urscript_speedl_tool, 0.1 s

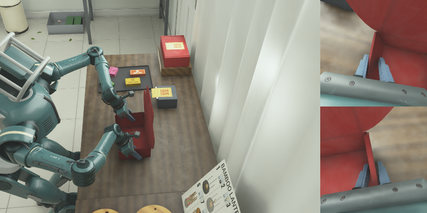R -65 1315 977, 55 83 -1, 17 -12 -98, 22. L -108 1282 1200, 51 85 10, 17 1 -99, 26. Base. Camera 1341, 2 71 71, 100 -3 0

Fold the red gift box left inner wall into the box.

speedl(in_tool([0.000, 0.000, 0.000, 0.00, 0.00, 0.00]), a=5) # right
rq_move(205) # right
speedl(in_tool([-0.023, -0.037, 0.069, 0.40, 0.14, 0.27]), a=5) # left
rq_move(207) # left
set_base([0.000, 0.000, 0.00])
